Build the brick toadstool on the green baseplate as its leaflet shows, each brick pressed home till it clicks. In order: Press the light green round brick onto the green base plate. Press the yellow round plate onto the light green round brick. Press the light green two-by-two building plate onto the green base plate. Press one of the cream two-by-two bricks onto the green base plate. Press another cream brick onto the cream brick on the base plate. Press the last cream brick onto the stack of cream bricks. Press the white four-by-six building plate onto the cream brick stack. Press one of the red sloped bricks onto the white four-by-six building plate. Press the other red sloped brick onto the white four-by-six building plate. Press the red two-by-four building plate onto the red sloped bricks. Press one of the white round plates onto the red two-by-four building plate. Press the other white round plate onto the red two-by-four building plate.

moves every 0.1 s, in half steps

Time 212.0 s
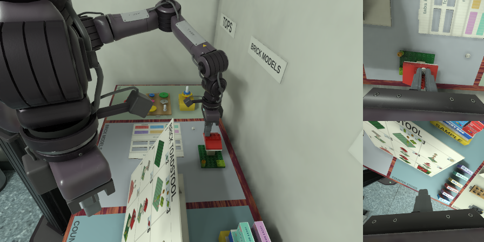C537 R472576292500600500563500422000e396500291 L532637411500600500492500600008e489541465

hold
hold
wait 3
L496474499
L494452509500500500495e493478505
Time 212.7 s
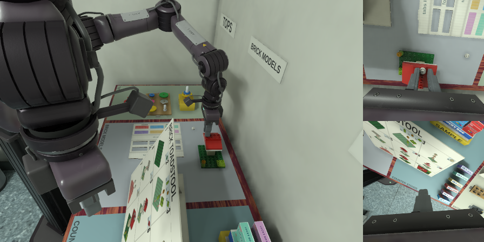C537 R472576292500600500563500422000e396500291 L532637411500600500492500600018e489540466

L485464544
L475492583
L470518603
L469538605
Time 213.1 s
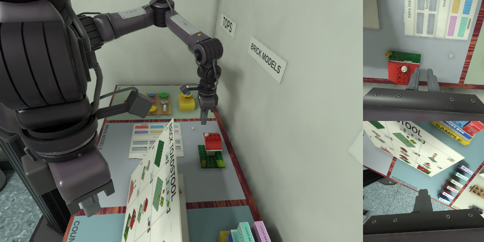C537 R472576292500600500563500422000e396500290 L528633426500600500492500600013e481541479

L472548599
L474552591
L477552571
L481552554e478534527
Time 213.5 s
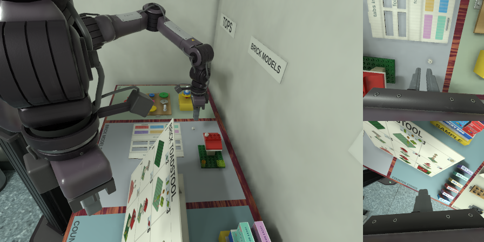C537 R472576292500600500563500422000e396500291 L523643445500600500492500600013e471548492

L489546529
L494538511
L500518500
hold
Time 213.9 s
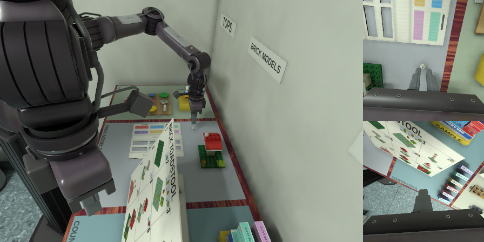C537 R472576292500600500563500422000e396500290 L521653450500600500492500600013e470552493

hold
hold
L498508498
L500518498
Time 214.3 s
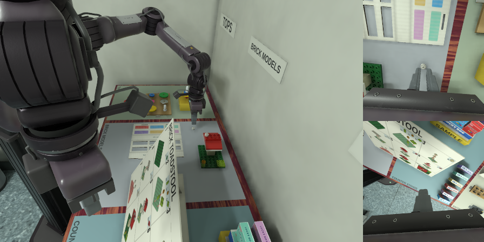C537 R472576292500600500563500422000e396500291 L521653450500600500492500600013e470552493

Re508502503 L498524500e509512491
L498526500
L498522500
L498516498
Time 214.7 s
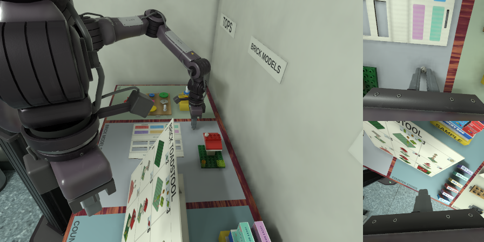C537 R472576292500600500563500422000e396500291 L522659450500600500492500600013e472554492

L498510500
L498504500
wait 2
L496498499500500500487
hold
